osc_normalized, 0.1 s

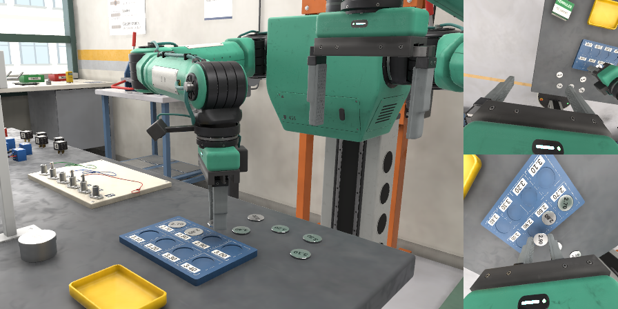R 613 119 43, -1 0 -100, -58 -81 1, 30. L 602 345 223, 0 0 -100, 0 -100 0, 110. Camera 1060 563 298, -71 -66 -23, -68 73 1

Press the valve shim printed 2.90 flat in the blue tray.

[0.024, 0.006, -0.021, 0.002, 0.001, -0.018, 0.64, 0.000, 0.000, 0.000, 0.000, 0.000, 0.000, -1.00]
